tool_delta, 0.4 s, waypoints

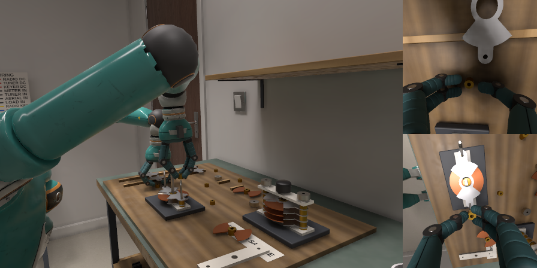R -68 217 762, 4 100 2, 92 -4 40, 4, tips 0 -11 145, 12 10 146, -12 11 147. L -167 326 992, -7 100 -3, 91 7 40, 25, tips 0 21 129, 12 -21 131, -12 -20 130. Base. Camera 346, -1 15 99, 100 4 0

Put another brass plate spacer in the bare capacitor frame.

R499499528500500500496t500508496i500495498m500493498 L499499505500500500489t500496500i500508500m500508500
